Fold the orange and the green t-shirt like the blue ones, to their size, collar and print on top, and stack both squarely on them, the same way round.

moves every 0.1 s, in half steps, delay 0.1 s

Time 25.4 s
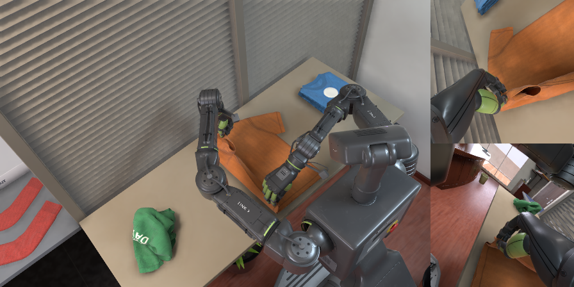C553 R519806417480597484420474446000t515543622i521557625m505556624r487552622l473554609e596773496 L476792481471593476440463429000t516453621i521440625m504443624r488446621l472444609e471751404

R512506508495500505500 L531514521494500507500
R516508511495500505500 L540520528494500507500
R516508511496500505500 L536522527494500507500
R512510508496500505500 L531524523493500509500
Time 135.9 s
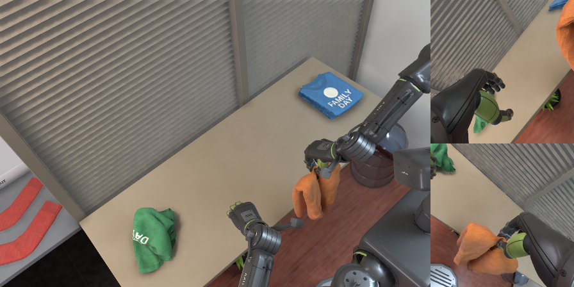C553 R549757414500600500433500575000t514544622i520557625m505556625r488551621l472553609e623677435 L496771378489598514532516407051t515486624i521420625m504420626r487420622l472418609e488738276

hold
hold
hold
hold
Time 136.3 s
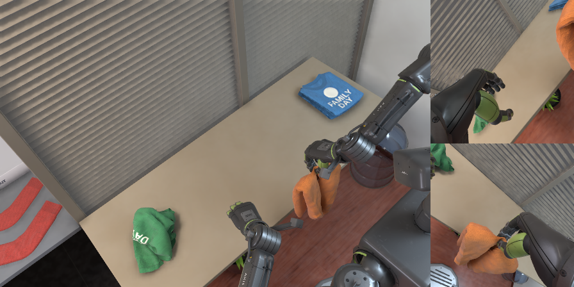C553 R549757414501600500434500575000t514544622i520557625m505556625r488551621l472553609e623677435 L496771378489598514531516407051t515486624i521420625m504420626r487420622l472418609e488738276

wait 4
R504500499498502499500
R505502495496502499500
R506504493495502496500
R509508492493502494500
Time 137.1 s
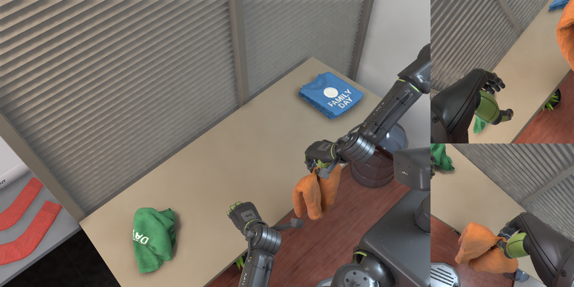C553 R549758413501600498435502576000t514544622i520557625m505556625r488551621l472553609e623677435 L496771378489598514532516407051t515486624i521420625m504420626r487420622l472418609e488738276

R510510493491502493500
R510512493491502493500
R510516493490502491500
R508518494490502491500
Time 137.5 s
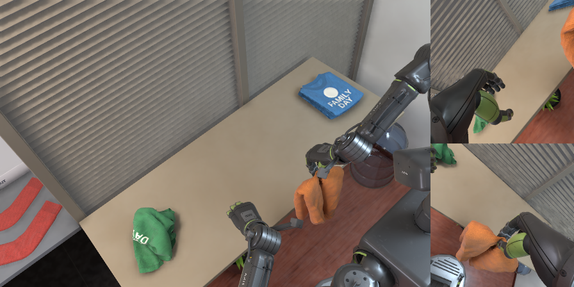C553 R551760411506599492436511576000t514544622i520557625m505556625r488551621l472553609e621679437 L496771378489598514532516407051t515486624i521420625m504420626r487420622l472418609e488738276

R505520497490502491500
R504524499491502493500
R504528501495500496500
R504532501495500496500
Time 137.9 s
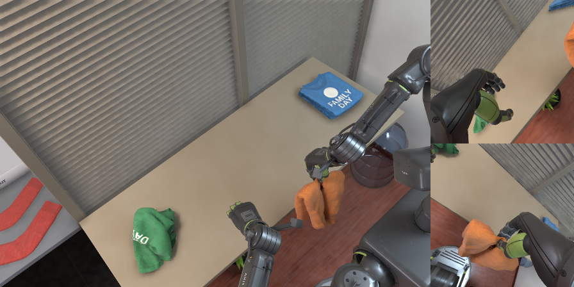C553 R551766411512598485438520576000t514544622i520557625m505556625r488551621l472553609e619682439 L496771378489598514532516407051t515486624i521420625m504420626r487420622l472418609e488738276

R502534501495500496500e480512505
R502536499495500496500
R502538499497500497500
R502542501497500497500
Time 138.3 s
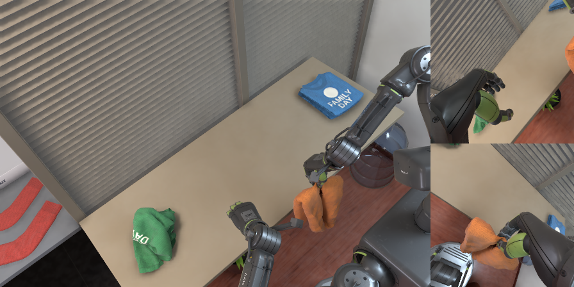C553 R551774410515597481439524575000t514544622i520557625m505556625r488551621l472553609e615685441 L496771378489598514532517407051t515486624i521420625m504420626r487420622l472418609e488737276

R502542501495500496500
R502540501495500496500e479536521
R504540501495500496500e480546527
R504540501495500496500e481542522
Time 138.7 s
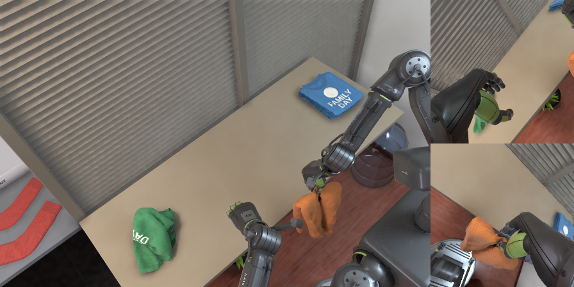C553 R551783411518596478439529574000t514544622i520557625m505556625r488551621l472553609e610691444 L496771378489598513532516407051t515486624i521420625m504420626r487420622l472418609e488737276

R502538501495500496500
R502534501495500496500
R502530501495500496500e487534515
R499528504495500496500e490542520
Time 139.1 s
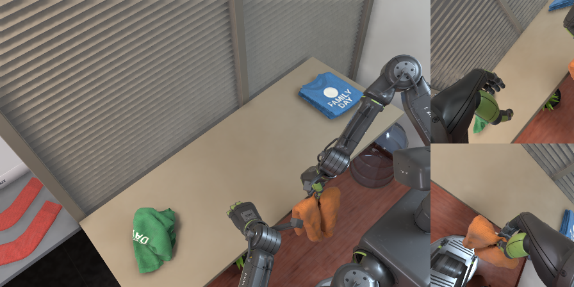C553 R551792411521594474440534573000t514544622i520557625m505556625r488551621l472553609e607698448 L496771378489598514532516407051t515486624i521420625m504420626r487420622l472418609e488738276

R495526509493500494500e494544521
R492524514491500493500
R486522519491502493500
R483522524491502493500
